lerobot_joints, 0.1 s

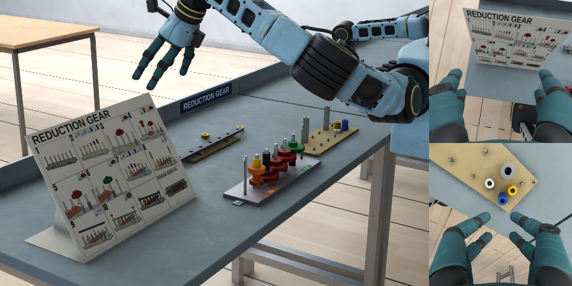R joints 111 68 -121 78 96 -89 59, 465 -495 122, -14 -8 -99, 61 -79 -2, 28, tips 18 -22 131, 19 22 131, -19 22 131, -19 -22 131. L joints -8 112 34 90 -76 87 -71, 487 464 402, 47 6 -88, 13 -99 0, 112, tips 19 66 131, 19 -66 131, -19 -66 131, -19 66 131. Torso joints 705. Base. Camera -375 1531 733, 53 -78 -34, -83 -56 0
{"right_j1.pos": 111.3, "right_j2.pos": 68.3, "right_j3.pos": -121.3, "right_j4.pos": 77.6, "right_j5.pos": 96.1, "right_j6.pos": -88.9, "right_j7.pos": 59.1, "right_grip.pos": 25, "right_thumb_x.pos": 18.3, "right_thumb_y.pos": -22.3, "right_thumb_z.pos": 131.3, "right_index_x.pos": 18.6, "right_index_y.pos": 22.4, "right_index_z.pos": 130.8, "right_middle_x.pos": -18.6, "right_middle_y.pos": 22.0, "right_middle_z.pos": 131.2, "right_ring_x.pos": -18.6, "right_ring_y.pos": -21.9, "right_ring_z.pos": 130.6, "left_j1.pos": -7.5, "left_j2.pos": 111.6, "left_j3.pos": 33.5, "left_j4.pos": 89.8, "left_j5.pos": -76.0, "left_j6.pos": 87.0, "left_j7.pos": -71.4, "left_grip.pos": 100, "left_thumb_x.pos": 18.6, "left_thumb_y.pos": 66.1, "left_thumb_z.pos": 131.0, "left_index_x.pos": 18.6, "left_index_y.pos": -66.1, "left_index_z.pos": 131.0, "left_middle_x.pos": -18.6, "left_middle_y.pos": -66.1, "left_middle_z.pos": 131.0, "left_ring_x.pos": -18.6, "left_ring_y.pos": 66.1, "left_ring_z.pos": 131.0, "t1.pos": 705.5, "forward.pos": 0.0, "left.pos": 0.0, "turn_left.pos": 0.0}

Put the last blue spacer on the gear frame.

{"right_j1.pos": 107.0, "right_j2.pos": 67.2, "right_j3.pos": -121.8, "right_j4.pos": 75.4, "right_j5.pos": 96.7, "right_j6.pos": -85.3, "right_j7.pos": 64.4, "right_grip.pos": 26, "right_thumb_x.pos": 18.3, "right_thumb_y.pos": -23.1, "right_thumb_z.pos": 131.3, "right_index_x.pos": 18.6, "right_index_y.pos": 23.0, "right_index_z.pos": 131.1, "right_middle_x.pos": -18.6, "right_middle_y.pos": 22.0, "right_middle_z.pos": 131.0, "right_ring_x.pos": -18.6, "right_ring_y.pos": -22.0, "right_ring_z.pos": 130.6, "left_j1.pos": -7.5, "left_j2.pos": 111.6, "left_j3.pos": 33.5, "left_j4.pos": 89.8, "left_j5.pos": -76.0, "left_j6.pos": 87.0, "left_j7.pos": -71.4, "left_grip.pos": 100, "left_thumb_x.pos": 18.6, "left_thumb_y.pos": 66.1, "left_thumb_z.pos": 131.0, "left_index_x.pos": 18.6, "left_index_y.pos": -66.1, "left_index_z.pos": 131.0, "left_middle_x.pos": -18.6, "left_middle_y.pos": -66.1, "left_middle_z.pos": 131.0, "left_ring_x.pos": -18.6, "left_ring_y.pos": 66.1, "left_ring_z.pos": 131.0, "t1.pos": 705.5, "forward.pos": 0.1, "left.pos": 0.0, "turn_left.pos": 0.0}
